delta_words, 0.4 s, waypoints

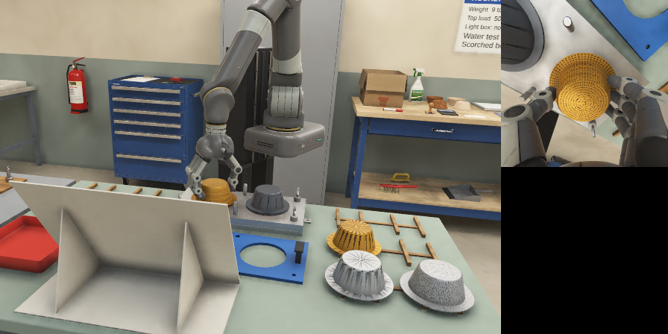R -96 466 1171, -2 100 -1, -90 -3 -43, 93, tips 0 -61 176, 30 48 178, 0 55 178, -30 48 178. Base. Camera 549, 1 32 95, 100 -4 0

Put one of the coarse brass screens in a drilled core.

R up 13 away 1 tipaway 0 open 4t500498500i500502500m500502500r500502500 B500500500
